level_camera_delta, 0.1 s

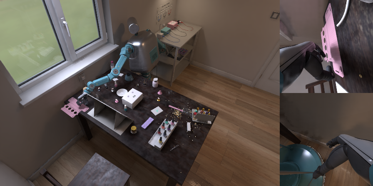R 31 1587 2059, 2 78 -62, -73 43 52, 96, tips 15 -12 123, 21 106 124, 4 106 125. L -559 1276 1091, 11 74 -66, 99 -1 15, 22, tips 16 -21 107, 17 -72 107, 6 -43 74. Base. Camera 2058, 0 71 71, 100 0 0

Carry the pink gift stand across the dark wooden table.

L500500500500500500499t500500499i500500500m500500500
